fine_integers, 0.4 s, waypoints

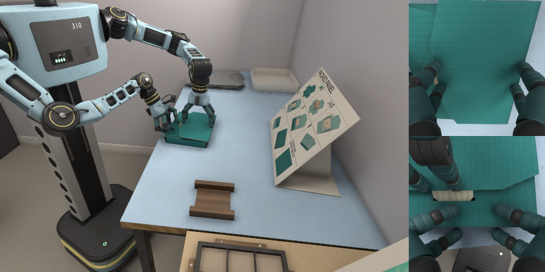R 386 179 19, 49 18 -85, 35 -94 0, 39, tips 19 -28 112, 19 28 112, -19 27 111, -19 -27 112. L 460 252 48, -4 -2 -100, 94 35 -5, 101, tips 19 61 131, 19 -56 132, -19 -55 132, -19 59 131. Base. Camera 910 -458 532, -42 72 -56, 85 52 3
38647,17859,1893,-28877,-5206,-8134,3944,1858,-2784,11206,1857,2780,11204,-1857,2689,11119,-1857,-2719,11152,46025,25161,4820,-17765,-25624,614,10079,1874,6145,13144,1857,-5554,13192,-1857,-5545,13219,-1857,5874,13106,0,0,0

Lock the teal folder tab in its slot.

39193,18005,1434,-28936,-5224,-8007,4386,1860,-3096,11341,1857,3115,11444,-1857,2688,11111,-1857,-2771,11142,46003,25166,4543,-17719,-25559,704,10096,1856,5950,13189,1857,-5640,13181,-1857,-5636,13208,-1857,5748,13205,7,5,3
